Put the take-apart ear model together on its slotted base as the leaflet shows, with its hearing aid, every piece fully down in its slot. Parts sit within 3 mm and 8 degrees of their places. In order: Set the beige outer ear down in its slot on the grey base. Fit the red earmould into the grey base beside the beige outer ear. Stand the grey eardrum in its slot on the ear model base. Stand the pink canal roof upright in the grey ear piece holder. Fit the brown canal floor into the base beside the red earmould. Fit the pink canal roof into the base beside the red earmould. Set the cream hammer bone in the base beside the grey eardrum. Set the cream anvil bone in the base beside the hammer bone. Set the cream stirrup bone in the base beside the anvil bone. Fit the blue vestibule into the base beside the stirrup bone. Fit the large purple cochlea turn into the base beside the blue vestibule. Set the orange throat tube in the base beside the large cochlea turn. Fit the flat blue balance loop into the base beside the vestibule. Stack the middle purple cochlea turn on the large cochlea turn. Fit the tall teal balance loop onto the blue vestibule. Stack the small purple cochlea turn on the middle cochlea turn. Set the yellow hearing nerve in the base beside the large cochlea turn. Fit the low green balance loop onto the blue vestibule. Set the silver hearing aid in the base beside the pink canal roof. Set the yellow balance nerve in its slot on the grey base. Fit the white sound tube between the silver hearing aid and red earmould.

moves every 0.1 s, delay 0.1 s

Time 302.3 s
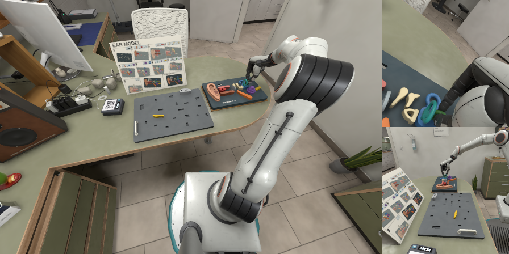C556 R596631429499600506484494599000t521551676i523581678m509564589r486560580l469559572e561544304

Rm500499502r500499501l500499501
R499497500t500499500m500497505r500499502l501497504
R499493500t500499500m500496508r500498509l502496506
R499488499t500495500i499505500m500499509r500500507l501498507
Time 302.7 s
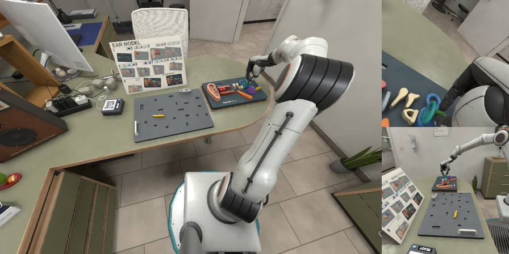C556 R596629430499600506484494599001t521550676i522584678m509560596r486558586l470556577e561544304

R500482499t500490500i499510500r500499504
R498480499t500487500i499513500m500501504r500500503l500500503
R493482498m499500503r500500503l501500502
R483488497499499500500m499500503r500500503l501500502
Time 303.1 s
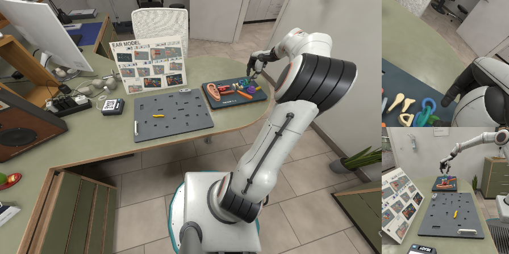C556 R595622429499600506484494599020t521538676i521596678m509561601r486558590l469556581e559543302

R472494496m499500503r500500503l501500503
R460498495m500501503
R452498493499499500500r500499502
R447498492
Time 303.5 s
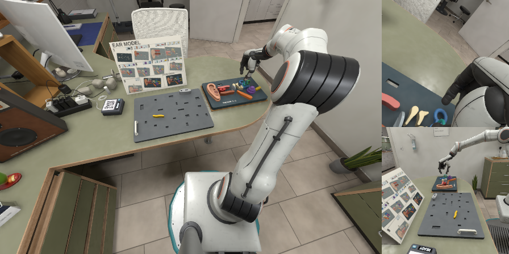C556 R579621427499600505483495598022t521536676i521598678m509562605r486558593l470556584e553539298

R446499492499499500500r500499501
R446499492499499500500
R446499493499499500500
R446499493499499500500
